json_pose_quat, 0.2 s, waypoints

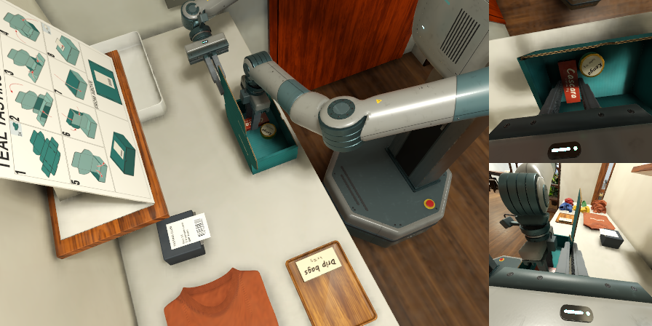R 662 -219 992, -2 94 -34, 100 2 1, 6. L 595 -185 825, 14 0 -99, 0 100 0, 40. Base. Camera 805 488 1887, -11 -45 -89, -93 36 -7
{"right": {"position": [0.662, -0.219, 0.992], "rotation": [0.411, -0.570, -0.586, -0.404], "gripper": 0.006}, "left": {"position": [0.595, -0.185, 0.825], "rotation": [0.069, 0.001, 0.998, 0.001], "gripper": 0.040}, "base": [0.000, 0.000, 0.000]}

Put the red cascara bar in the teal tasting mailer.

{"right": {"position": [0.662, -0.221, 0.988], "rotation": [0.410, -0.572, -0.587, -0.401], "gripper": 0.000}, "left": {"position": [0.595, -0.184, 0.824], "rotation": [0.068, 0.001, 0.998, 0.002], "gripper": 0.038}}
